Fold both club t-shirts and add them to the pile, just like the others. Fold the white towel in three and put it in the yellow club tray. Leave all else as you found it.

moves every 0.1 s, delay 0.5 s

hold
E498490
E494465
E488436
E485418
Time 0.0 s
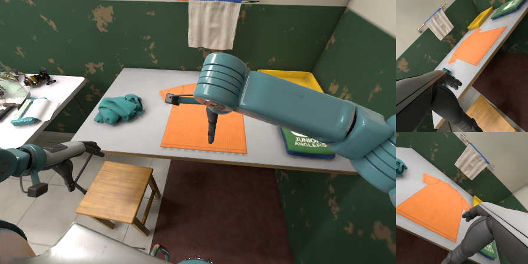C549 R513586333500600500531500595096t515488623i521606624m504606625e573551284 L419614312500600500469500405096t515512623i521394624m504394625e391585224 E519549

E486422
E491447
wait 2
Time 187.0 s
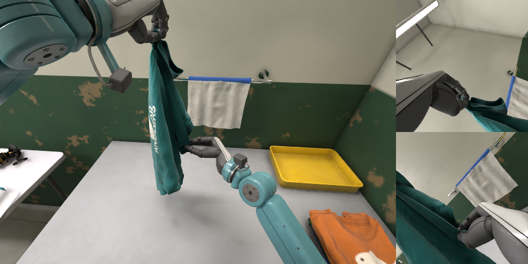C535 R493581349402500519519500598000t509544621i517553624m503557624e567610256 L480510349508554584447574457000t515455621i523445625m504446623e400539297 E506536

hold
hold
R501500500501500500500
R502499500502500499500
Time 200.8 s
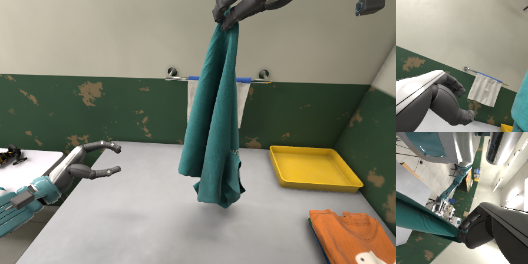C535 R514505335444556561426500432000t509544621i517552624m503557625e596496270 L445582334590525535525535410044t516483624i521424626m504424625e374577233 E506536

L505506498493499491500
L504505498495499492500
L503503499496499494500
L502502499497499496500
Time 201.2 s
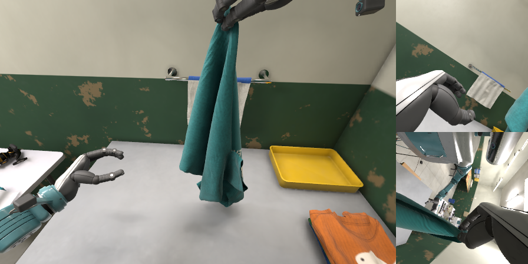C535 R514505335444556561426500432000t509544621i517552624m503557625e596496270 L447585333593513535532518407042t516482624i521425626m504425625e377583230 E506536

hold
L500501500
hold
hold
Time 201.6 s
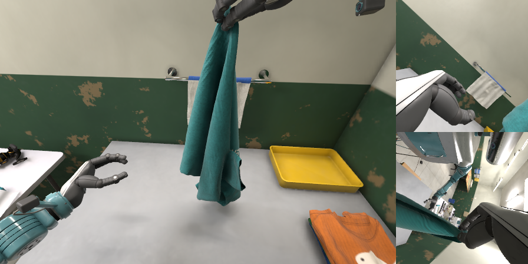C535 R514505335444556561426500432000t509544621i517552624m503557625e596496270 L449587332593502536535504407042t516482624i521425626m504425625e380587228 E506536

hold
hold
hold
hold
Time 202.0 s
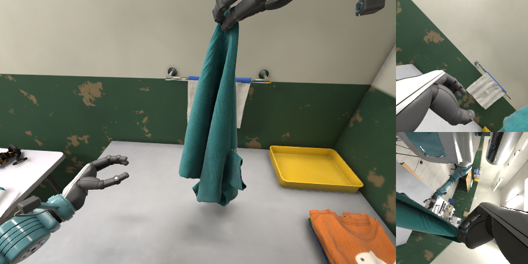C535 R514505335444556561426500432000t509544621i517552624m503557625e596496270 L449588331593500536536500407042t516482624i521425626m504425625e381588228 E506536

hold
hold
hold
hold
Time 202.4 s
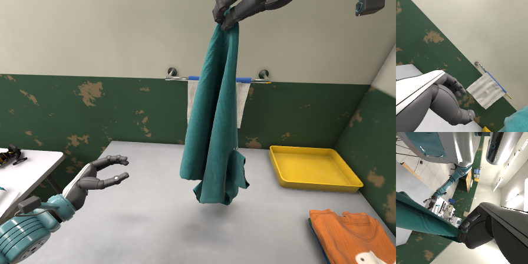C535 R514505335444556561426500432000t509544621i517552624m503557625e596496270 L449588332593500536536500407042t516482624i521425626m504425625e381588228 E506536

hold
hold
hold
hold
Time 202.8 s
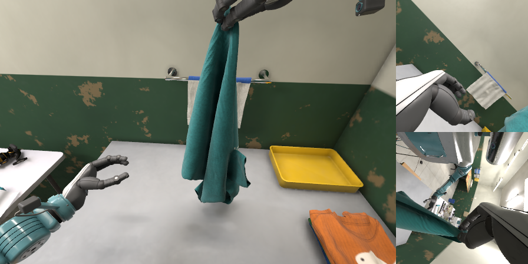C535 R514505335444556561426500432000t509544621i517552624m503557625e596496270 L449588332593500536536500407042t516482624i521425626m504425625e381588228 E506536

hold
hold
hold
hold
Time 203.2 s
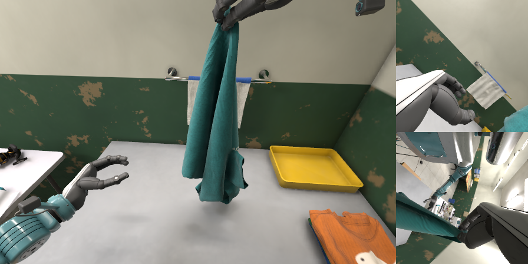C535 R514505335444556561426500432000t509544621i517552624m503557625e596496270 L449588332593500536536500407042t516482624i521425626m504425625e381588228 E506536

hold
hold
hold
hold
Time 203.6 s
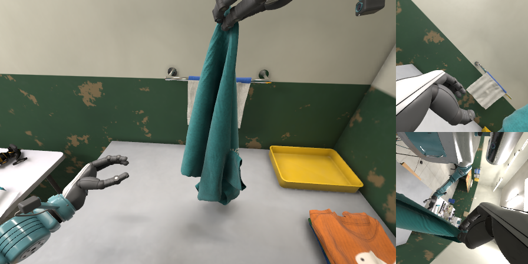C535 R514505335444556561426500432000t509544621i517552624m503557625e596496270 L449588332593500536536500407042t516482624i521425626m504425625e381588228 E506536

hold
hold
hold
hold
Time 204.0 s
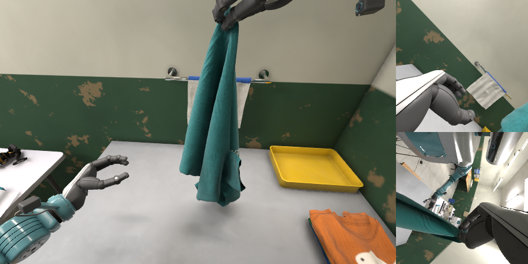C535 R514505335444556561426500432000t509544621i517552624m503557625e596496270 L449588332593500536536500407042t516482624i521425626m504425625e381588228 E506536

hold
R500500499 L501500500500501500500
R501500498500498500500
R501500496500496500500 L502500499500503500500
R501500494500494500500 L503500499500504500500
R502499492500493500500 L504500499500506500500
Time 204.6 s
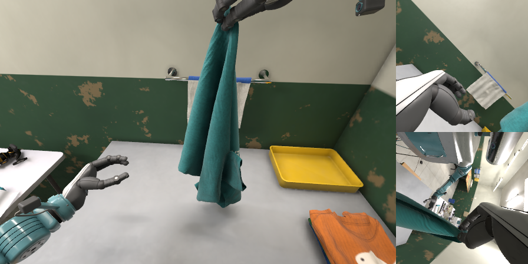C535 R514505335444556561426500432000t509544621i517552624m503557625e596496270 L449588332593500536536500407042t516482624i521425626m504425625e381588228 E506536

R502500491500491499500 L505500498500507500500
R502500490500491499500 L505500498500507500500
R501500490500490500500 L505499499500507499500
R501500490500490500500 L505500499500507500500
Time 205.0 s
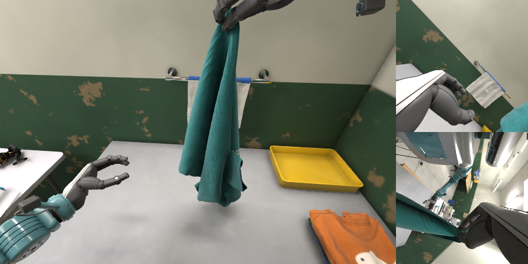C535 R514505334441556559429500429000t509544621i517551624m503557625e597497271 L450588331594500533533500406042t516482624i521425626m504425625e379586230 E506536

R501500490500491500500 L505500499500507500500
R501500490500491500500 L505500498500507500500
R502500490500490500500 L505500498500507500500
R501500490500490500500 L505500499500507500500
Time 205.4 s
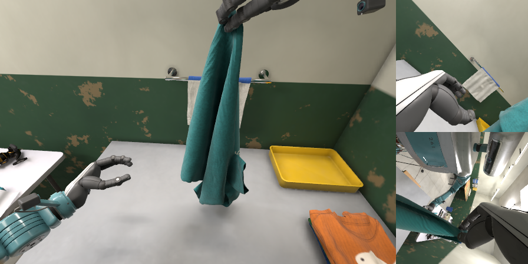C535 R514505330436556552437500422000t509544621i517551624m503557625e597498272 L452588330597500525525500403042t516482624i521425626m504425625e376581233 E506536

R501500490500491499500 L505500499500507500500
R501500490500491499500 L505500499500506500500
R501500490500490500500 L505499498500507500500
R501500491500490500500 L505500499500507501500
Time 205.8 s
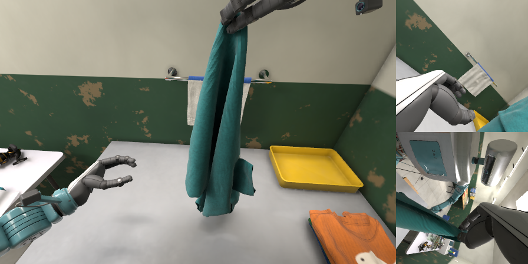C535 R515504325429556543449500414000t509544621i517551624m503557625e596500273 L454588329599499515515500401042t516482624i521425626m504425625e373576239 E506536

R501500491500491500500 L505500499500507501500
R501500490500491500500 L505500499500507500500
R501500490500491500500 L505500498500507500500
R501500490500490500500 L505500498500507500500
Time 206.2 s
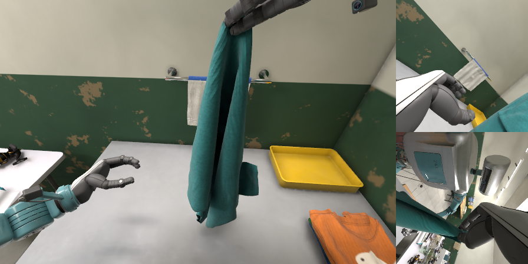C535 R515504321424556532461501408000t509544621i518551624m503557625e595501275 L457588328600499505505500400042t516482624i521425626m504425625e372572244 E506536

R501500490499490500500 L505500499500507500500
R501500491499491500500 L506499499500507500500
R501500491500491499500 L506499499500506500500
R501500490500491500500 L505500498500506500500
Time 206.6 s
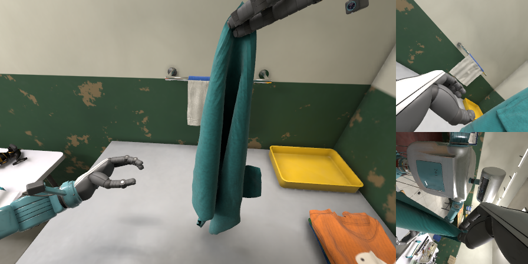C535 R515505316420556521475501403000t509544621i518551624m503557625e593502277 L459588328600500494494500400042t516482624i521425626m504425625e372569249 E506536

R501500490500491500500e494498502 L505500499500507500500
R501500492500491500500 L505500499500506500500
R500500493500493500500 L504500499500505501500
R500500495500495500500 L502500499500503501500
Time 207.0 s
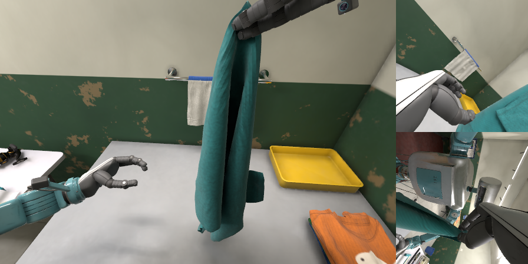C535 R516505311418556508490500400000t508544621i518551624m503557625e590503279 L462587326599499483483500401042t516482624i521425626m504425625e373569254 E506536

R500500497 L501500499500502500500
L501500500
hold
L500500500
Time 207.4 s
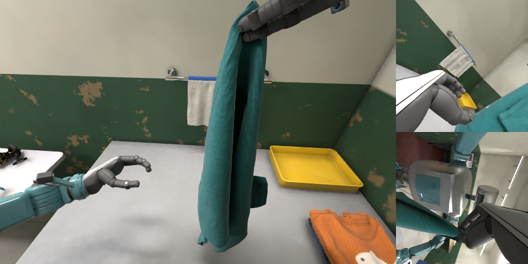C535 R516504307417556499502500400000t508544621i518550624m503557625e588502280 L463587326597499475475500403042t516482624i521425626m504425625e374569257 E506536

hold
hold
hold
hold
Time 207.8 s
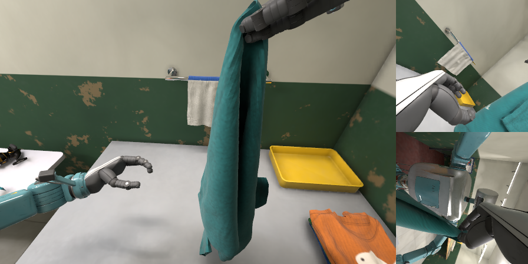C535 R516504306417556495506500400000t508544621i518550624m503557625e588502280 L464587325596500471471500404042t516482624i521425626m504425625e375569258 E506536

hold
hold
hold
hold
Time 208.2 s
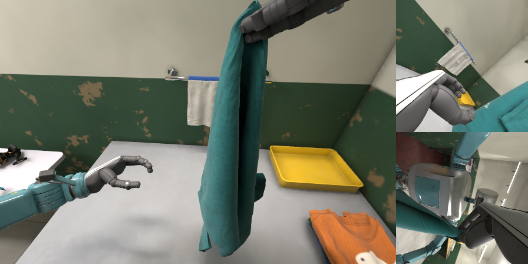C535 R516504306417556495506500400000t508544621i518550624m503557625e588502280 L464587325596500472472500404042t516482624i521425626m504425625e374569258 E506536

hold
hold
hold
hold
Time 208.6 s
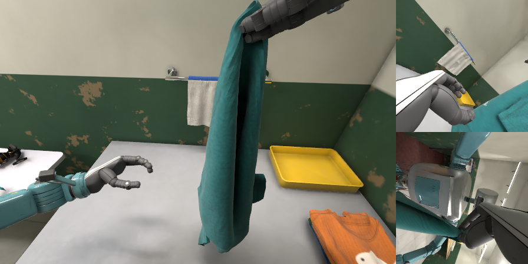C535 R516505306417556495506500400000t508544621i518550624m503557625e588502280 L464587325596500472472500404042t516482624i521425626m504425625e374569258 E506536

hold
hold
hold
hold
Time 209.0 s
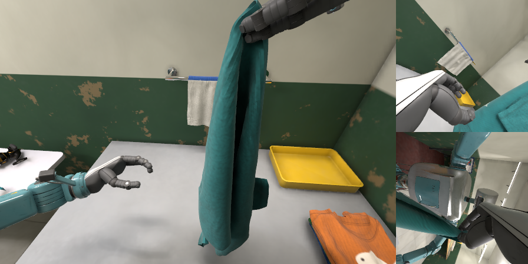C535 R516504306417556495506500400000t508544621i518550624m503557625e588502280 L464587325596500472472500404042t516482624i521425626m504425625e374569258 E506536

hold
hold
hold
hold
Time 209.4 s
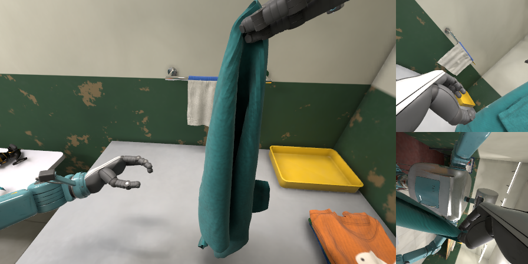C535 R516504306417556495506500400000t508544621i518550624m503557625e588502280 L464587325596500472472500404042t516482624i521425626m504425625e374569258 E506536

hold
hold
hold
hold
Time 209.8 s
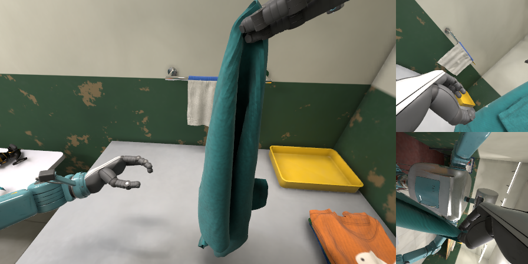C535 R516505306417556495506500400000t508544621i518550624m503557625e588502280 L464587325596500472472500404042t516482624i521425626m504425625e374569258 E506536

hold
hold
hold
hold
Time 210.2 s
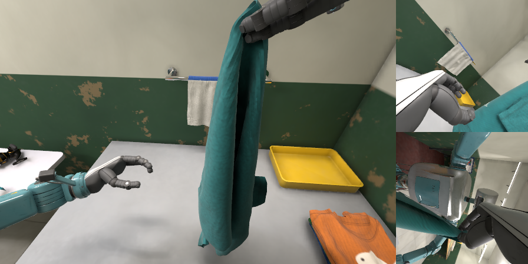C535 R516505306417556495506500400000t508544621i518550624m503557625e588502280 L464587325596500472472500404042t516482624i521425626m504425625e374569258 E506536

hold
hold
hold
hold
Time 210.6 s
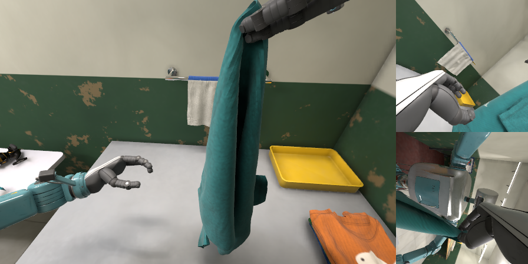C535 R516505306417556495506500400000t508544621i518550624m503557625e588502280 L464587325596500472472500404042t516482624i521425626m504425625e374569258 E506536

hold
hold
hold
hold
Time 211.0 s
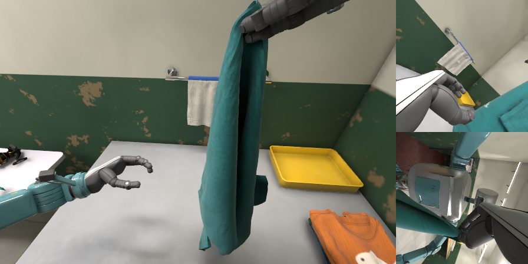C535 R516505306417556495506500400000t508544621i518550624m503557625e588502280 L464587325596500472472500404042t516482624i521425626m504425625e374569258 E506536

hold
L500500500501500499500
L500500499502499499500
R500499499 L501500498504499498500
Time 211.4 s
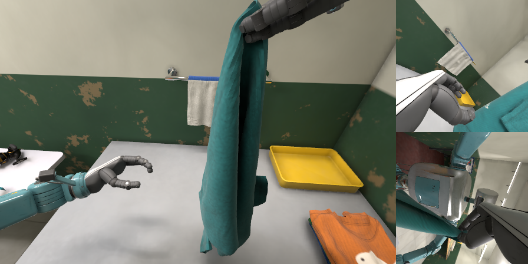C535 R516505306417556495506500400000t508544621i518550624m503557625e588502280 L464587325596500472472500404042t516482624i521425626m504425625e374569258 E506536

L501500497506498497500
R500498500 L501501497508497496500
R500498500 L502500496509496495500
R500497500 L503500495511496493500
R500497500 L504500494512496493500
R500497500 L504501494513495493500
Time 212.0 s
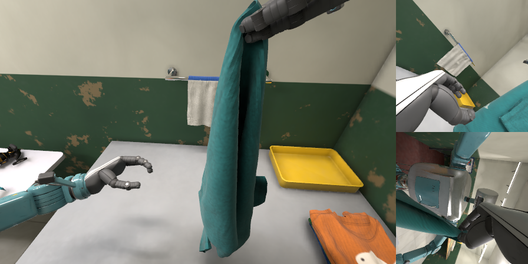C535 R516504305417556495506500400000t508544621i518550624m503557625e588502280 L464587325596499472472504404042t516482624i521425626m504425625e375570257 E506536

L504500494513495493500
R500498499 L504501494512495493500
R500497500 L504500494512495493500
R500497500 L505500493512495493500
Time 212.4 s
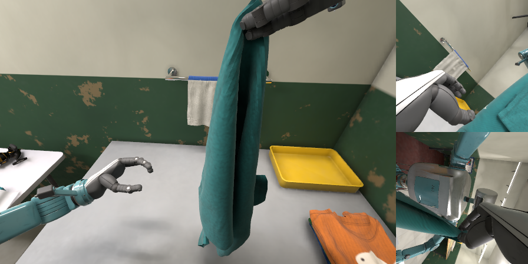C535 R516504305417556495506500400000t508544621i518550624m503557625e587502280 L465587323597495477478519404042t516482624i521425626m504425625e376576254 E506536

R500497500 L505500494513495493500
R500497500 L506500494513495493500
R500497500 L506501494512496493500
R500498500 L506500494512496493500
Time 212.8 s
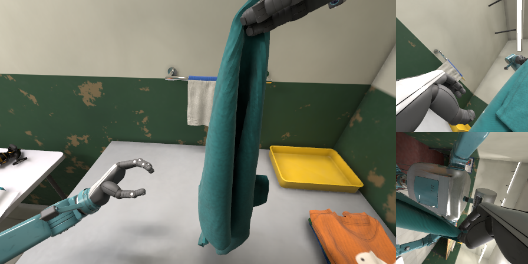C535 R516503305417556495506500400000t508544621i518550624m503557625e587502280 L467587321598489483488538408042t516482624i521425626m504425625e381586250 E506536

R500498500 L506500493512495493500
R500497500 L507500493513495493500
R500497500 L507500494513495493500
R500497500 L507499494512494494500
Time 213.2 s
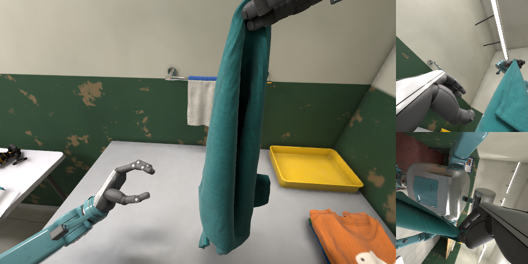C535 R516501305417556495506500400000t508544621i518550624m503557625e586501280 L469587318598482488500556417042t516482624i521425626m504425625e388595247 E506536

R500497500 L507499493511493494500
R500497499 L507500493510492494500
R500497499 L507499493510492494500
R500497500 L508498493510491494500
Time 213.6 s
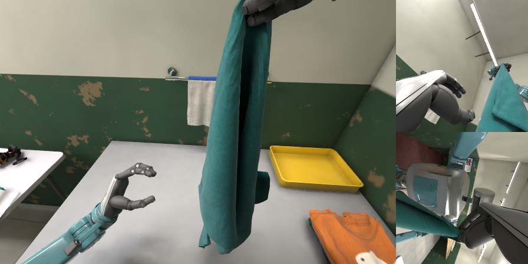C535 R516500305417556495506500400000t508544621i518550624m503557625e585501280 L472587316596474491512570429042t516482624i521425626m504425625e396602245 E506536

R500497501 L509497492510491494500
R500497500 L510497492510491494500
R500497500 L510496492510490494500
R500497500 L510496492510490494500
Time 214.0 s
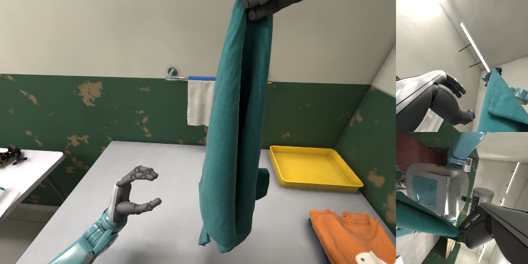C535 R516499305417556495506500400000t508544621i518550624m503557625e585500280 L474586313594467496525579444042t516482624i521425626m504425625e404608244 E506536

R500497500 L510496492510491494500
R500497500 L511495492510491494500
R500497500 L512494492510491494500
R500497500 L512494492510491494500
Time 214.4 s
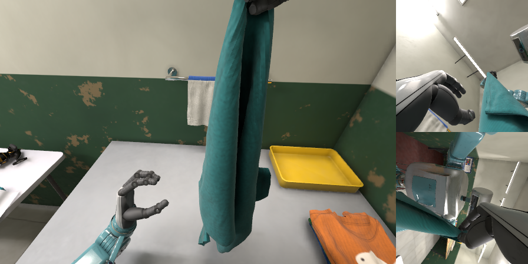C535 R516498305417556495506500400000t508544621i518550624m503557625e584500280 L478585310591458503539583461042t516482624i521425626m504425625e413612242 E506536

R500497500 L512495492510491494500
R500497500 L511495493509491494500e513501506
R500497500 L510495493508492495500e507499509
L509496494507494496500e505499508
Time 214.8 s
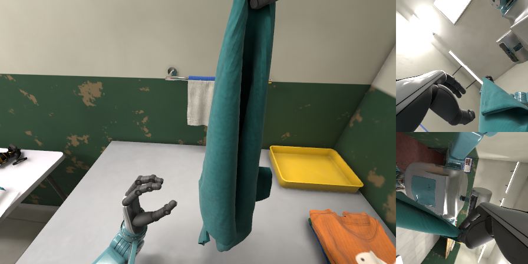C535 R516497305417556495506500400000t508544621i518550624m503557625e583499280 L482582307586449509551583480042t516482624i521425626m504425625e422616240 E506536

R500499500 L507496496506495497500e505500507
L505498497504497498500e501500506
R500499500 L503499498502498499500e498499505
hold
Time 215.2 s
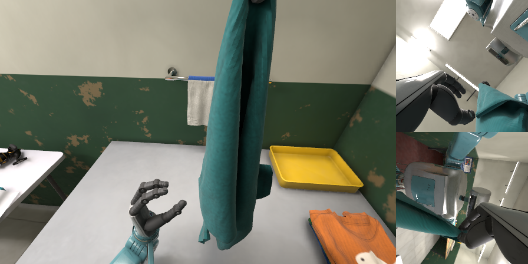C535 R516495305417556495506500400000t508544621i518550624m503557625e582499280 L487580304579440512560580500042t516482624i521425626m504425625e430617241 E506536

hold
hold
hold
hold
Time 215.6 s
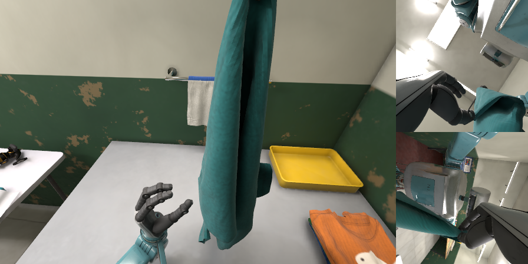C535 R516495306417556495506500400000t508544621i518550624m503557625e581499280 L490578302575435513564576511042t516482624i521425626m504425625e432617244 E506536

L502498501
L505495502i501501500e499499506
L508493502t499499500e498499509
L509492503e500499509
L510492503e502499509
L511491503e502498509
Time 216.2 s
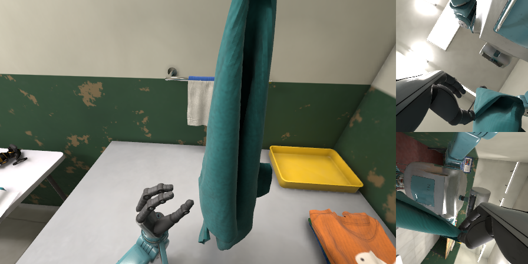C535 R516495306417556495506500400000t508544621i518550624m503557625e581499280 L491578302575435513564576512042t516482624i521425626m504425625e432617245 E506536

L511491502m500501500
L510492503
L510492503
L510492503i500502500
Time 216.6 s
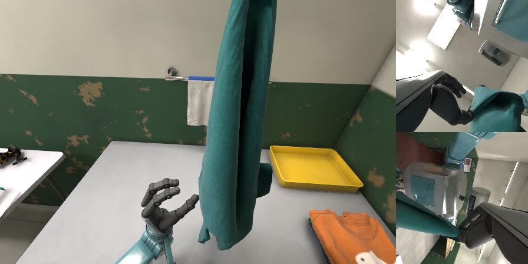C535 R516495306417556495506500400000t508544621i518550624m503557625e581499280 L495575303575435513564576512041t515481624i522425626m504425625e432616249 E506536

L508493502i500501500
L506495502
L503497501
hold
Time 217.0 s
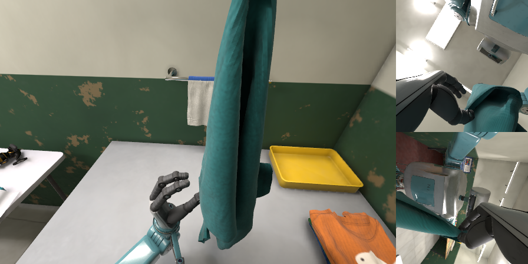C535 R516495306417556495506500400000t508544621i518550624m503557625e581499280 L499571304575435513564576512041t515481624i522425626m504426625e433616251 E506536

L500500500
Lt500497500i500502500m500503500
Li499503500m500501500
Lt501490498i499507498m500503499
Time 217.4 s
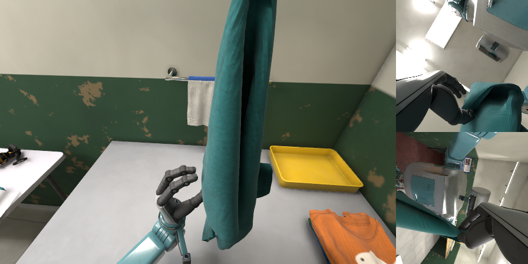C535 R516495306417556495506500400000t508544621i518550624m503557625e581499280 L502569305575435513564576512040t515481624i522427626m504426625e436616252 E506536

Lt500499500i500502500m500501500
Lt501494499i500505499m500503500
Lt500502501i500500501m500501501
Lt500499500i500501500m500501500
Lt501490498i500507499m500504499
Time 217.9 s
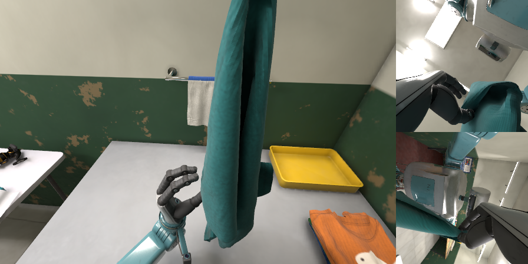C535 R516495306417556495506500400000t508544621i518550624m503557625e581499280 L502569305575435513564576512037t515479624i521428626m504427625e436616252 E506536

Lt500500501i500501500m500501500
Lt500493499i500505499m500503499
Lt500493498i500505498m500504499
Lt501483495i500511497m500507498
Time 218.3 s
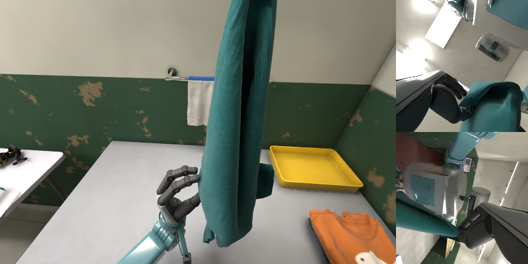C535 R516495306417556495506500400000t508544621i518550624m503557625e581499280 L502569305575435513564576512028t516474624i521433625m504430625e436616252 E506536

Lt502481493i499512496m500508498
Lt502484494i499511497m500507498
Lt501487495i499509497m500506499
Li500510496
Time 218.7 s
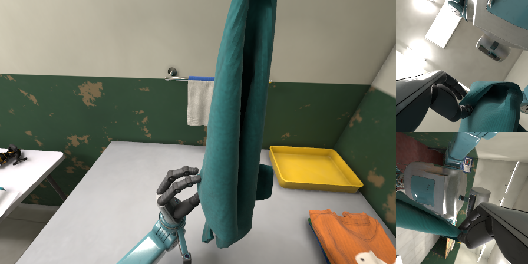C535 R516495306417556495506500400000t508544621i518550624m503557625e581499280 L502569305575435513564576512021t516470624i521437625m504432625e436616252 E506536

Lt502486495i500512496m500504500
Lt502485494i500513496m500504499
Lt502484494m500505499
Lt502483493i499515495
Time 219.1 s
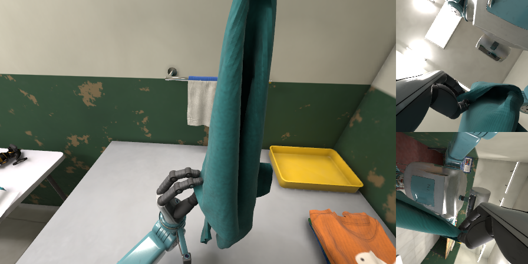C535 R516495306417556495506500400000t508544621i518550624m503557625e581499280 L502569305575435513564576512001t516458620i520444623m504440623e436616252 E506536

Li499515494m500505498
Lt502482492i499516494m500505498
Lt502481491i499516493m500505498
hold
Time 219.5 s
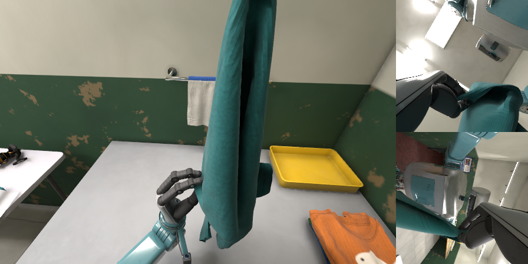C535 R516495306417556495506500400000t508544621i518550624m503557625e581499280 L502569305575435513564576512000t516458621i521444624m504444623e436616252 E506536

Lm501504499
hold
Lt501480491i499517493
hold
Lt501480491
Lt501480491m500504498
Li494516493
hold
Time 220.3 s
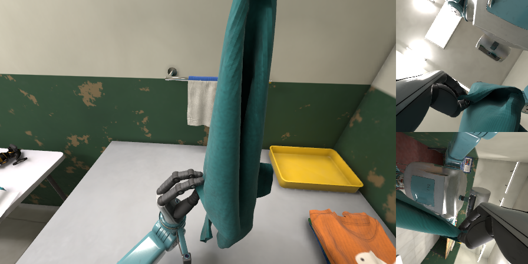C535 R516495306417556495506500400000t508544621i518550624m503557625e581499280 L502569305575435513564576512000t517458622i521445625m504447623e436616252 E506536

hold
Li497518492m500505498
hold
hold
